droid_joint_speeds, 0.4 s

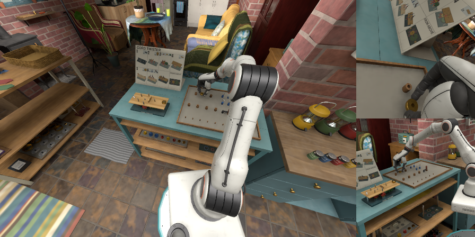R joints 20 33 84 27 55 -92, 737 -115 42, 1 1 -100, 84 54 1, 11, tips 22 44 177, 22 90 178, 9 62 95, -14 58 84, -30 58 76. Torso joints 434. Base. Head -6 51. Camera 18 148 645, 62 -6 -78, -10 -100 0

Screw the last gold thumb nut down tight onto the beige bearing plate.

[-0.08, -0.18, -0.16, -0.28, 0.38, 0.08, 1.00, 0.000, 0.000, 0.000, 0.000, 0.000, 0.000, 0.000, 0.001, -0.008, -0.002, 0.005, -0.006, -0.001, 0.003, -0.006, 0.000, 0.000, 0.000, 0.000, 0.00, 0.00]
